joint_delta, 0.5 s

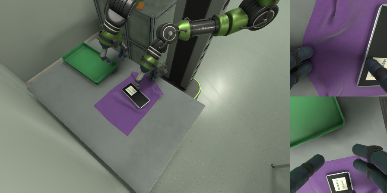R joints -23 -11 116 -25 -74 -140, 431 -119 102, 0 0 -100, -96 28 0, 38, tips 0 -28 145, 12 27 146, -12 27 147. L joints -41 -16 105 -37 -49 -130, 403 32 26, 20 -2 -98, 97 -9 21, 72, tips 0 46 146, 12 -42 147, -12 -44 146. Torso joints 705. Base. Camera 730 287 619, -39 -30 -87, -62 78 0

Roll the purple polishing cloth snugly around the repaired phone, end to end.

R500500500500500500500t500500500i500500500m500500500 L529522519571464413493t500496500i500501500m500502500
